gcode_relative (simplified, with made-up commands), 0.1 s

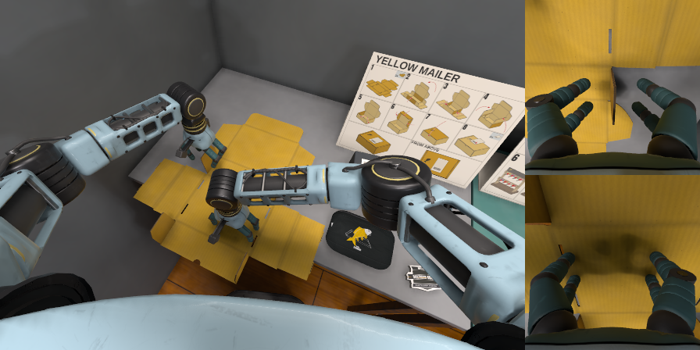R 336 107 816, 1 0 -100, 33 94 0, 100, tips 18 -58 131, 19 58 131, -19 58 132, -19 -58 131. L 525 224 867, -1 -1 -100, 31 95 -1, 60, tips 18 40 128, 19 -36 126, -19 -36 126, -19 36 126. Base. Head 6 59. Camera 120 8 1468, 51 5 -86, 10 -99 0

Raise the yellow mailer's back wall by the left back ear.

T1 G91 G1 X0.0 Y0.0 Z0.0 A0.0 B0.0 C0.0 S98.2
T1 M100 (index) 0.0 0.1 -1.2
T1 M100 (ring) 0.0 -1.4 0.9
T2 G91 G1 X0.0 Y0.0 Z0.0 A0.0 B0.0 C0.0 S64.8
T2 M100 (thumb) 0.0 3.5 0.9
T2 M100 (index) 0.0 -1.3 0.6
T2 M100 (middle) 0.0 3.3 -0.2
T2 M100 (ring) 0.0 -2.9 -0.2
